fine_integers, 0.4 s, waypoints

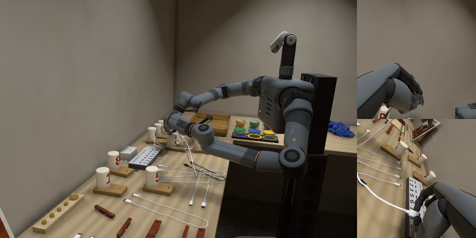R 609 -114 126, 12 -6 -99, 67 74 4, 0, tips 16 34 107, 25 56 109, 6 45 65, -13 42 58. L 599 103 260, 32 -87 -37, -83 -6 -56, 0, tips 19 -43 122, 24 -55 123, 6 -55 125, -14 -44 56. Base. Camera 574 1329 607, 0 -97 -26, -100 0 3
60883,-11447,12626,10774,28103,-179,1,1610,3366,10662,2474,5578,10850,560,4456,6520,-1343,4182,5798,59855,10325,25978,14031,-18987,15415,0,1915,-4253,12216,2423,-5487,12334,560,-5523,12536,-1363,-4352,5594,0,0,0

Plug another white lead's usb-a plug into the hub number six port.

60896,-11469,15443,10783,28136,-212,0,1842,4150,10348,2379,4821,10431,560,4406,6558,-1324,4108,5871,59853,10337,25974,14056,-18971,15394,0,1984,-5917,11515,2421,-4866,12106,560,-4154,11842,-1347,-4308,5626,-1,0,0
